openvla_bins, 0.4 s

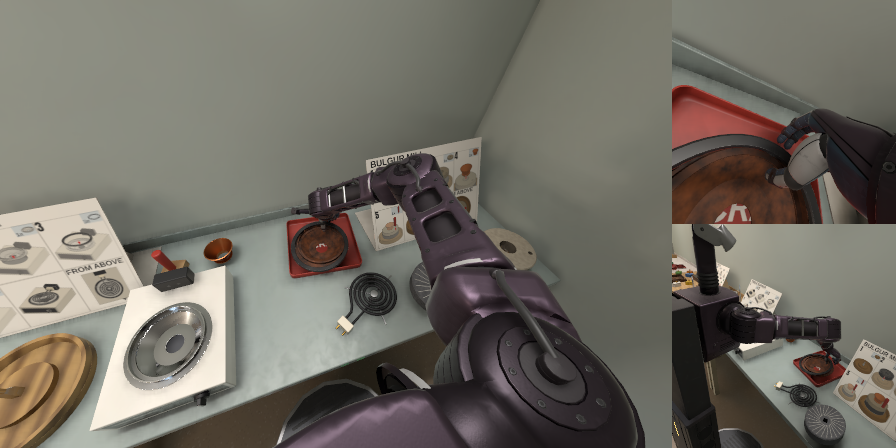R -36 0 785, -1 69 72, 20 -71 68, 35, tips 13 15 104, 20 63 105, 5 63 105, -8 34 56, -18 33 50. Base. Head -29 49. Camera 636, 0 -66 -75

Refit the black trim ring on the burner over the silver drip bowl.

128 128 128 128 128 128 54 128 138 128 128 118 128 128 118 128 128 128 128 128 128 128 128 128 128 128 128
